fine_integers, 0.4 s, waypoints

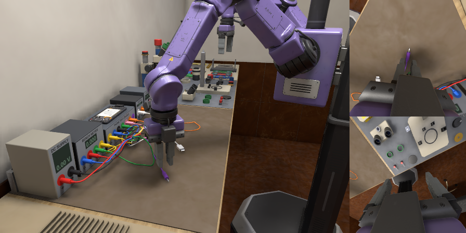R 447 -143 260, 0 0 -100, 0 -100 0, 94. L 302 614 53, 0 0 -100, 59 81 0, 18. Base. Camera -35 1086 412, 50 -78 -37, -84 -54 0
44662,-14255,26032,-31384,26,24,9359,30171,61398,5295,9767,29802,-13,1832,0,0,0

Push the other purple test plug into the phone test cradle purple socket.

44767,-14178,25960,-31384,27,26,9359,30356,61216,1392,9794,29760,-41,1832,-1,1,-3
